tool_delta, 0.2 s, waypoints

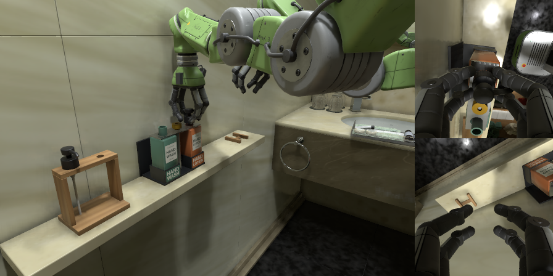R 127 152 890, -23 95 23, -88 -10 -47, 29, tips 18 -23 147, 18 23 147, -18 22 147, -18 -22 146. L -56 225 796, 0 100 0, 85 0 -53, 22, tips 19 19 146, 18 -19 146, -18 -19 146, -18 19 146. Base. Camera 386, 0 35 94, 100 1 0

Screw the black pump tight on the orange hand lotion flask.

R500500500t500500500i500500500m500499499r500500500 L500500499500500500496t500497500i500503500m500503500r500497500 B500500500
